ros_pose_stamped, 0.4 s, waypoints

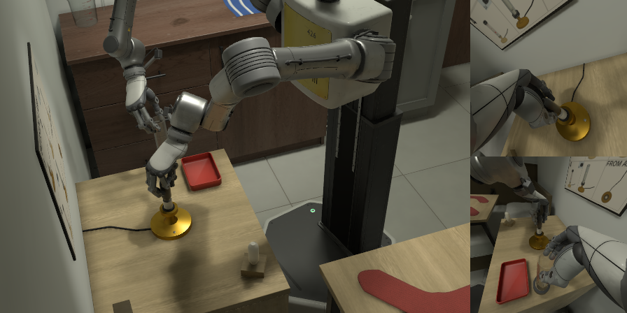R 522 -189 188, -32 34 -88, 73 68 0, 34, tips 14 25 134, 26 75 135, 7 75 135, -11 46 61. L 610 36 150, -1 0 -100, -95 -31 1, 24, tips 15 -28 135, 26 -69 135, 6 -69 134, -11 -47 60. Base. Camera 984 1162 1228, -36 -68 -64, -86 50 -5
right_pose: {position: {x: 0.5225, y: -0.1891, z: 0.1878}, orientation: {x: -0.386, y: -0.889, z: -0.096, w: 0.224}}
right_gripper: {position: 0.0343}
right_thumb: {thumb_x: 0.0143, thumb_y: 0.0245, thumb_z: 0.1338}
right_index: {index_x: 0.0259, index_y: 0.0749, index_z: 0.1352}
right_middle: {middle_x: 0.0071, middle_y: 0.0752, middle_z: 0.1353}
right_ring: {ring_x: -0.0107, ring_y: 0.0461, ring_z: 0.0607}
left_pose: {position: {x: 0.6101, y: 0.0365, z: 0.1498}, orientation: {x: 0.809, y: -0.587, z: -0.002, w: 0.002}}
left_gripper: {position: 0.0239}
left_thumb: {thumb_x: 0.0149, thumb_y: -0.0285, thumb_z: 0.1346}
left_index: {index_x: 0.0258, index_y: -0.0686, index_z: 0.1351}
left_middle: {middle_x: 0.0062, middle_y: -0.0687, middle_z: 0.1345}
left_ring: {ring_x: -0.0112, ring_y: -0.0470, ring_z: 0.0598}
base: {forward: 0.0000, left: 0.0000, turn_left: 0.000}

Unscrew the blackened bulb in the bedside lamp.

right_pose: {position: {x: 0.5222, y: -0.1885, z: 0.1886}, orientation: {x: -0.386, y: -0.890, z: -0.096, w: 0.224}}
right_gripper: {position: 0.0197}
right_thumb: {thumb_x: 0.0173, thumb_y: 0.0465, thumb_z: 0.1278}
right_index: {index_x: 0.0248, index_y: 0.0645, index_z: 0.1330}
right_middle: {middle_x: 0.0062, middle_y: 0.0637, middle_z: 0.1311}
right_ring: {ring_x: -0.0107, ring_y: 0.0454, ring_z: 0.0611}
left_pose: {position: {x: 0.6099, y: 0.0362, z: 0.1495}, orientation: {x: 0.618, y: -0.786, z: -0.002, w: 0.000}}
left_gripper: {position: 0.0380}
left_thumb: {thumb_x: 0.0139, thumb_y: -0.0234, thumb_z: 0.1346}
left_index: {index_x: 0.0259, index_y: -0.0773, index_z: 0.1352}
left_middle: {middle_x: 0.0066, middle_y: -0.0783, middle_z: 0.1348}
left_ring: {ring_x: -0.0112, ring_y: -0.0445, ring_z: 0.0653}
